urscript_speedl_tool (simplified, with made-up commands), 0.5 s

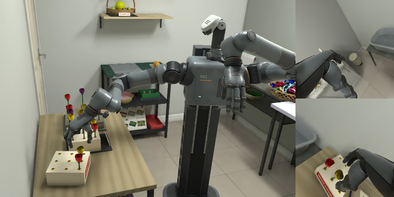R -276 652 1026, -1 100 -1, -91 -1 -40, 63, tips 17 6 124, 27 86 125, 6 86 125, -13 40 66. L 316 398 932, 0 100 0, 1 0 100, 96, tips 17 13 122, 29 -106 123, 6 -107 125, -18 -107 121. Base. Camera 828, 1 39 92, 100 -4 0

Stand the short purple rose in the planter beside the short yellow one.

right: speedl(in_tool([-0.125, -0.059, -0.078, 0.00, -0.01, 0.02]), a=5)
right: rq_move(87)
right: set_thumb([0.000, 0.000, 0.000])
right: set_index([0.000, 0.000, 0.000])
right: set_middle([0.000, 0.000, 0.000])
right: set_ring([0.000, 0.000, 0.000])
left: speedl(in_tool([0.000, 0.000, 0.000, 0.00, 0.00, 0.00]), a=5)
left: rq_move(0)
left: set_thumb([0.000, 0.000, 0.000])
left: set_index([0.000, 0.000, 0.000])
left: set_middle([0.000, 0.000, 0.000])
left: set_ring([0.000, 0.000, 0.000])
set_base([0.000, 0.000, 0.000])
